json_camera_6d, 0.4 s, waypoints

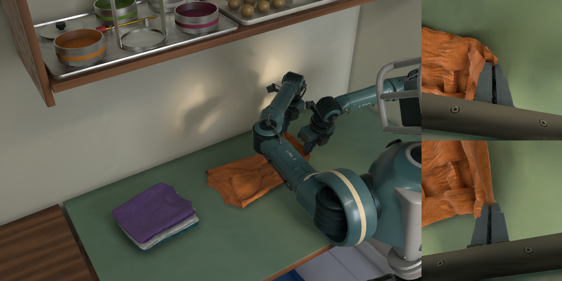R 327 28 1575, -13 59 80, 87 -32 38, 2. L 260 -43 1678, -5 71 70, 87 -32 38, 3. Base. Camera 1075, -4 -80 -59
{"right": {"position": [0.327, 0.028, 1.575], "rotation": [-0.482, -0.738, 0.472, 0.867, -0.325, 0.377], "gripper": 0.002}, "left": {"position": [0.260, -0.043, 1.678], "rotation": [-0.491, -0.632, 0.599, 0.870, -0.316, 0.379], "gripper": 0.003}, "base": [0.000, 0.000, 0.000]}

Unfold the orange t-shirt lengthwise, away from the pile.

{"right": {"position": [0.354, 0.029, 1.595], "rotation": [-0.483, -0.739, 0.471, 0.867, -0.326, 0.377], "gripper": 0.004}, "left": {"position": [0.287, -0.043, 1.697], "rotation": [-0.492, -0.628, 0.603, 0.869, -0.319, 0.378], "gripper": 0.005}, "base": [0.000, -0.001, 0.000]}
